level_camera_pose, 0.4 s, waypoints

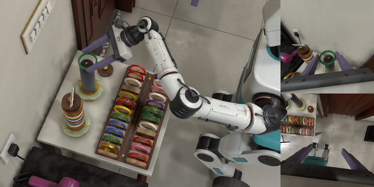R 284 1134 1013, 0 100 0, 34 0 94, 128. L -113 1293 796, -81 56 -19, -25 -2 97, 70. Base. Camera 1531, 5 89 46, 100 -6 0
R571783503500600500534500594128 L472823449419556481475498597070 B500500500

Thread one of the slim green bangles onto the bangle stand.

L470840449417553481478500598061
